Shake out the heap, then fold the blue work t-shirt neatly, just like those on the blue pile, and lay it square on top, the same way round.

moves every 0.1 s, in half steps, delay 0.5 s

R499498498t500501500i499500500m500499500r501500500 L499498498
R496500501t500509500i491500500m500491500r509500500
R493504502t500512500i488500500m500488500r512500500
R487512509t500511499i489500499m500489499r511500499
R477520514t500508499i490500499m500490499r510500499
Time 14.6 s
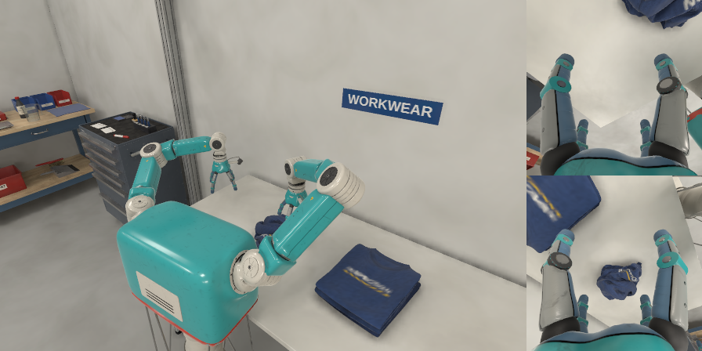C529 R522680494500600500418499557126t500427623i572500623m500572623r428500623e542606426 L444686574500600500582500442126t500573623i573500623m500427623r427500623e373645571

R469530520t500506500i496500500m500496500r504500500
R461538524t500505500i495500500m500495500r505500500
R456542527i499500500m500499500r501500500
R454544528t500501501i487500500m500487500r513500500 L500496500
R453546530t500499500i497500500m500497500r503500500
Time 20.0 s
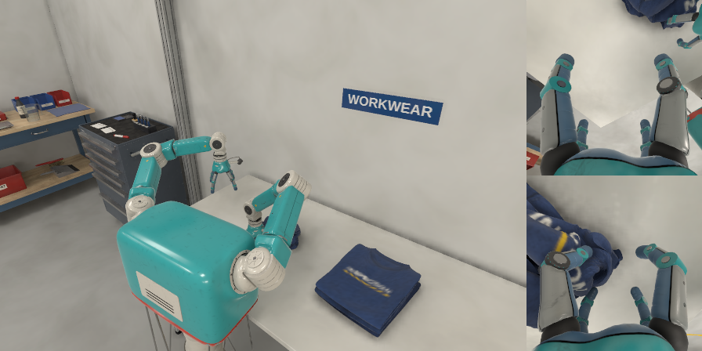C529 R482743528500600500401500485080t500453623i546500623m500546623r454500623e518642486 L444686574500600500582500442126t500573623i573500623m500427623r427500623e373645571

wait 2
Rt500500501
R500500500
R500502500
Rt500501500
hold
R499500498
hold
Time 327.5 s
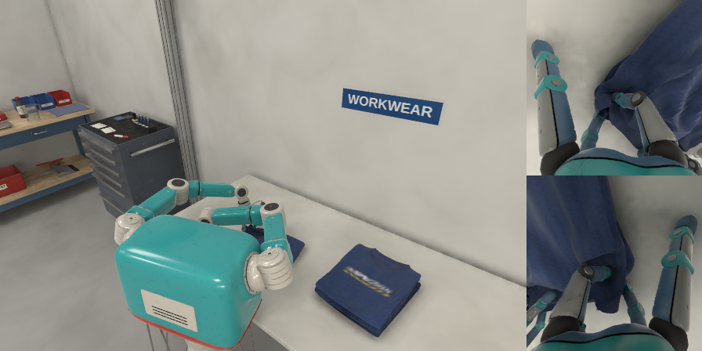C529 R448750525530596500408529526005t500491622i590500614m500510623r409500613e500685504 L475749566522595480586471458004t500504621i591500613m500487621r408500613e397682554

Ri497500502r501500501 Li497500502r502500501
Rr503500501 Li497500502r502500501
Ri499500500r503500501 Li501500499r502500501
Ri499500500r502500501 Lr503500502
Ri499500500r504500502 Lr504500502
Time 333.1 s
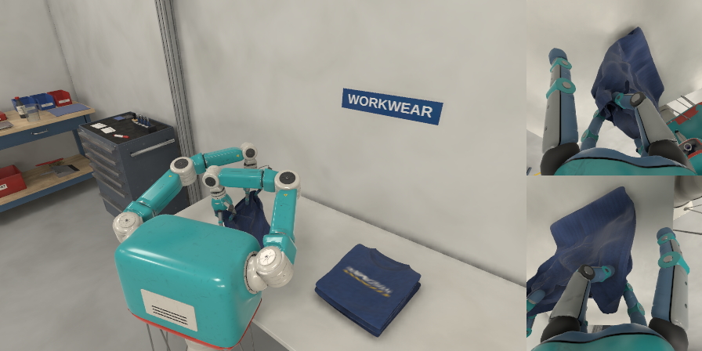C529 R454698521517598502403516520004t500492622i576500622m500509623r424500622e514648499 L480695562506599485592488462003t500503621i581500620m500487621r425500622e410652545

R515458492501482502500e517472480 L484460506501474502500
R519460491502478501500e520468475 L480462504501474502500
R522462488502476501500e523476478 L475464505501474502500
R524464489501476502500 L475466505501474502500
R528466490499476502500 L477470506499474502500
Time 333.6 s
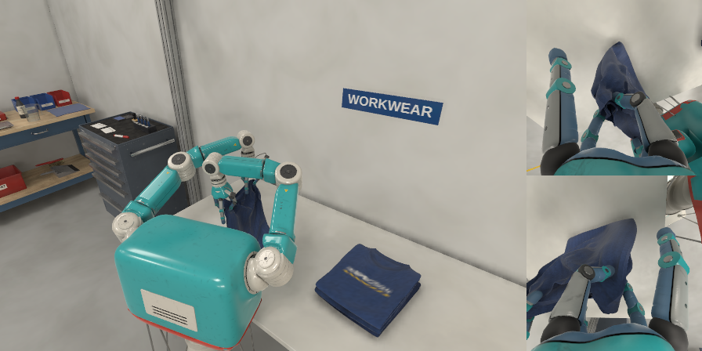C529 R456684520516599502402516513004t500492622i576500622m500509623r424500622e515638494 L479682563508599486595488472003t500503621i581500620m500487621r425500622e410645542

R528470492499476502500t500520486 L480474504499474502500
R525472493501476502500e527488479 L479476502499472502500
R525474495503476503500e527478473 L480476498499474502500
R525476495503476503500e528486477 L480478498498474501500
R524478497501476502500e528500483 L480480498497474503500
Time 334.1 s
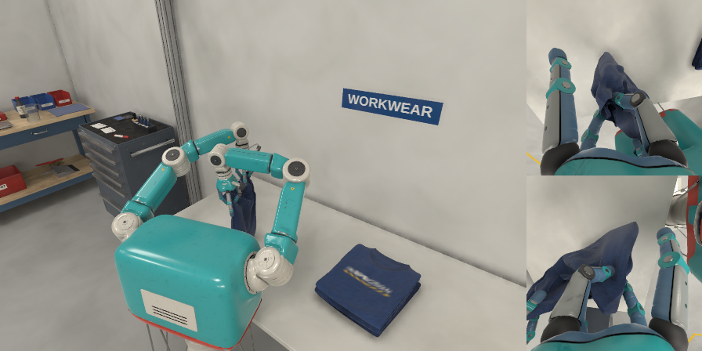C529 R462675518513599506401514493004t500492621i576500622m500509623r424500622e521631489 L473673565509599490599491495003t500503621i581500620m500487621r425500622e405640542

R525482499501476502500 L480484498497474503500
R527482502503476503500 L480484496497474503500
R527480502503476503500 L479482494498474501500
R526482504501476502500 L480484492499474502500
R524484505501476502500 L479484494499474504500
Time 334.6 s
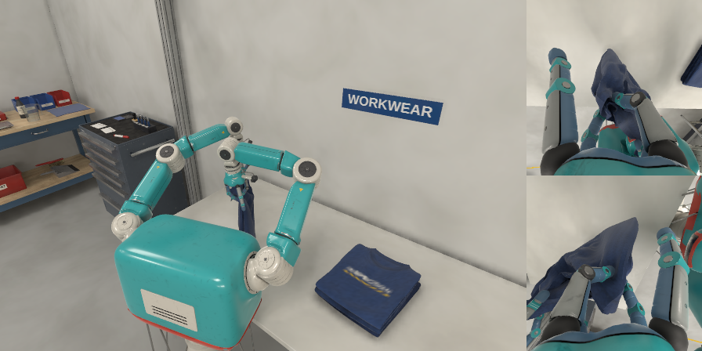C529 R469668517508599510405511471004t500492621i576500622m500509623r424500622e529628483 L468667565509599490598493520003t500503621i582500620m500487621r425500622e400636543

R523486507501476502500 L481486492497474503500
R525486508501476504500 L482486490498474501500
R523484507499476504500 L482486490498474501500
R524484509499476502500e514498488 L481486488499474502500
R524486511499476502500e512488481 L481486488499474502500
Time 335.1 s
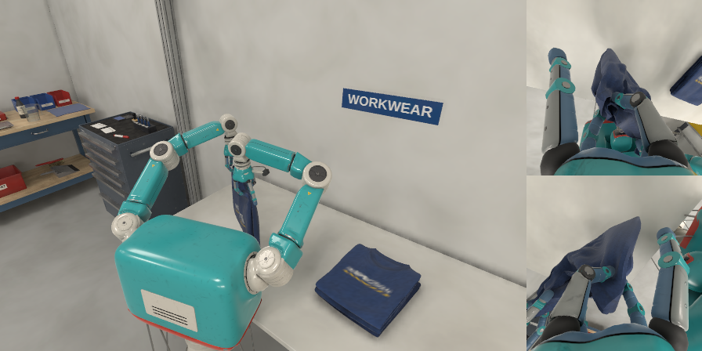C529 R476664518503599512414509450004t500493621i576500622m500510623r424500622e536631480 L462664565509599491590496544003t500503621i582500620m500487621r425500622e395633543

R522486511499476502500e510496488 L481486486498474501500
R521488513498476501500e509508498 L483488487497474503500
R518490516497476503500 L485490487499474504500
R516490515499476504500 L486490483499474502500e480482492
R514490515500476500500e500500500 L487490481500474500500
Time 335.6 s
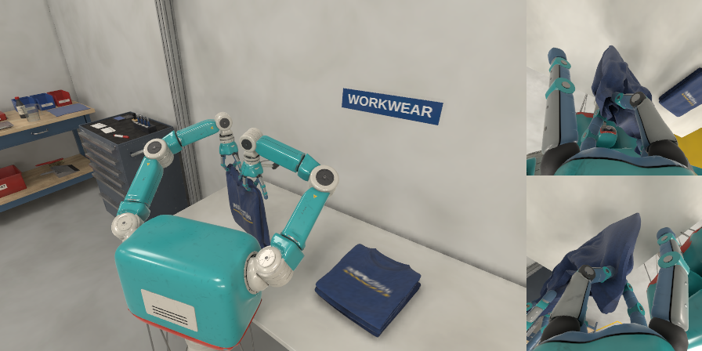C529 R483661521497599512427506432004t500493621i576500622m500510623r424500622e541633478 L457661562509599491577499564003t500503621i582500619m500487621r425500622e389630543

R514490517501476498500e497490495 L487490481500474500500
R513492519500476500500e496494499 L487492481498474499500
R513492519500476500500 L489494482498474499500
R511492518500476500500 L489494482500474500500
R511492518502478499500e493498504 L487492481500476500500
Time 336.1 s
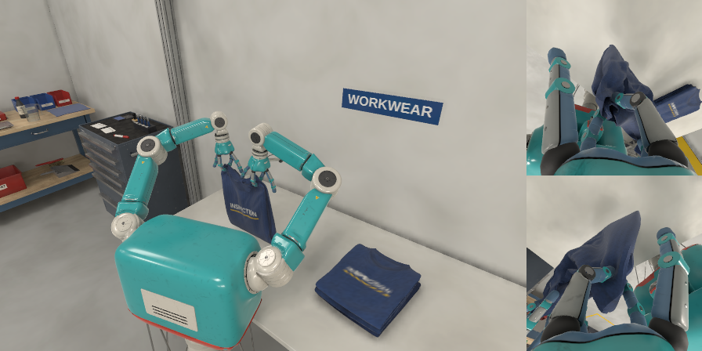C529 R488659525491599509444502417003t500493621i576500622m500510623r424500622e543635477 L453659559509599492558501581003t500503621i582500619m500487621r425500622e383626542

R509494513502480499500e494492498 L489492482500480500500
R507494511500484500500e494492500 L491494487500484500500
R506496508500490500500 L495496490500488500500
R503498505500494500500 L497498495500492500500
L499496496
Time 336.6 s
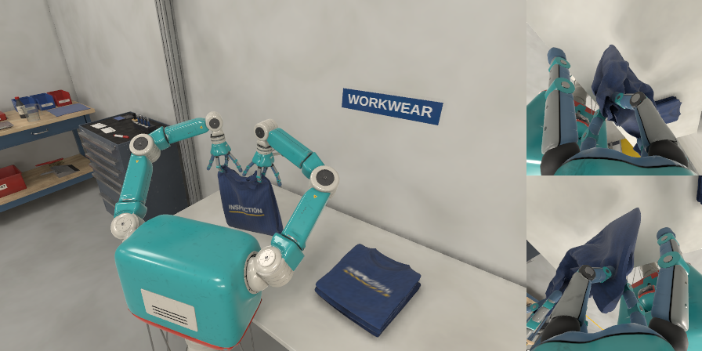C529 R492658531489599506464502407003t500493621i576500622m500510623r424500622e542634478 L450658555511599494537501593003t500503621i582500619m500487621r425500622e378623540

hold
L499496498
hold
hold
hold
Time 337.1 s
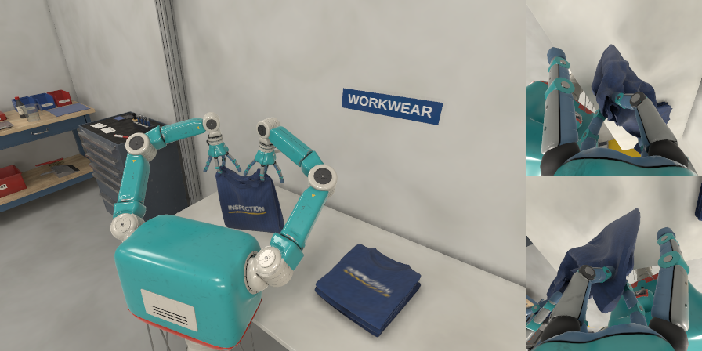C529 R494657533489599505474502403003t500493621i576500622m500510623r424500622e541633479 L449657552511599495526502597002t500504621i582500619m500488621r425500622e375621539

hold
R499494498 L499494498
R501492498 L499490498
R499490498 L499484498
R499488498 L499480498
R499488498 L499476498
R499486498 L499474498
R499486498e495490496 L499474498
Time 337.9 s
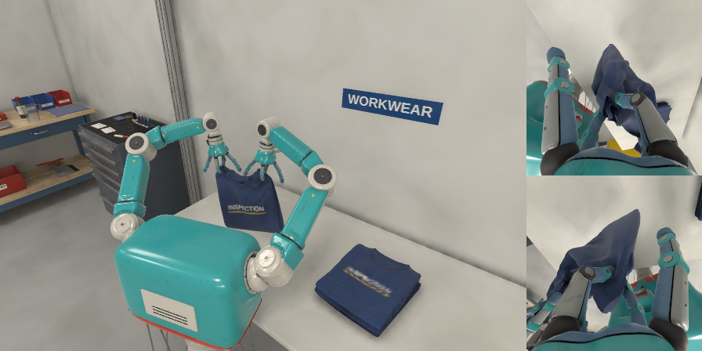C529 R494657533489599505474502404003t500493621i576500622m500510623r424500622e541633479 L449657552511599495526502597002t500504621i583500619m500488621r425500622e375621539

R499486498e493484494 L499476498
R499488498e494484492 L499476498
R499488498e493488494 L499478498
R499490498e495492496 L499482498
R499492498 L499486498
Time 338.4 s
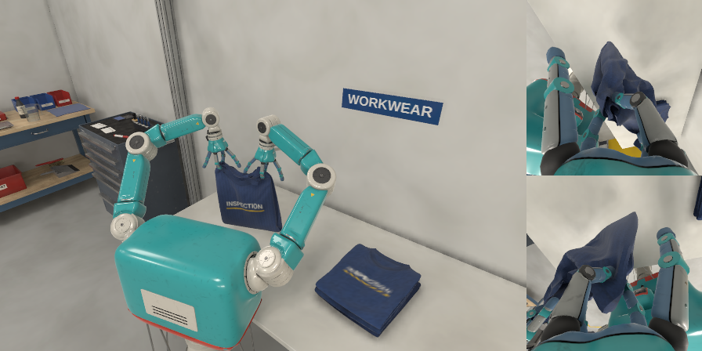C529 R494655533489599505474502404003t500493621i576500622m500510623r424500622e540632479 L449652552511599495526502597002t500504621i583500619m500488621r425500622e376620538

hold
hold
hold
hold
hold
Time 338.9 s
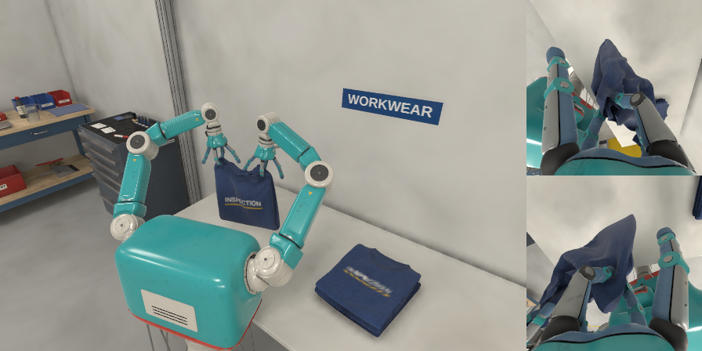C529 R493652533489599505474502404003t500493621i576500622m500510623r424500622e538629477 L449647552511599495526502597002t500504621i583500619m500488621r425500622e378619536

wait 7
B496500503
B487500510
B477500519
B468500527
R497494495501498498500 B459500535
B451500543
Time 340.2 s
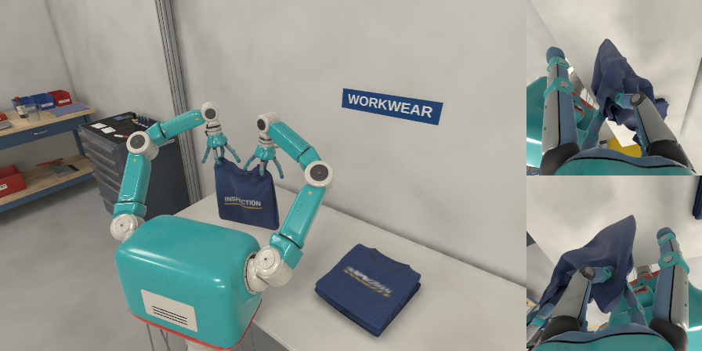C529 R493652533489599505474502404003t500493621i576500622m500510623r424500622e538629477 L449647552511599495526502597002t500504621i583500619m500488621r425500622e378619536

R497498497 L497498497500498500500 B444500551
B440501556
B436501563
L500498500 B432501572
R497496497 L497494497 B432501575
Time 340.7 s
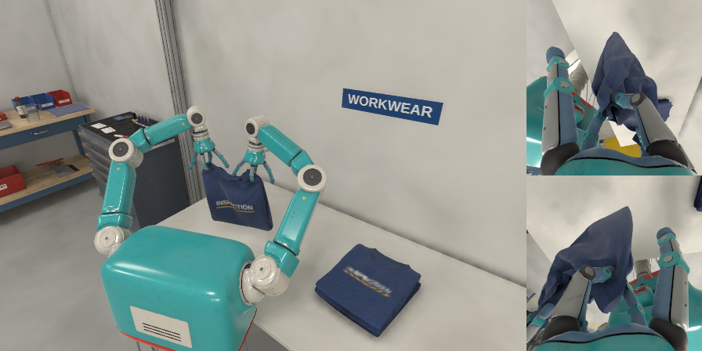C529 R482652522489599504482502402003t500493621i576500622m500510623r424500622e531629470 L436647538511599496519502598002t500504621i583500619m500488621r425500622e368619519

B431501579
B434501579
B439502577
L500498500 B444502573
B449502570
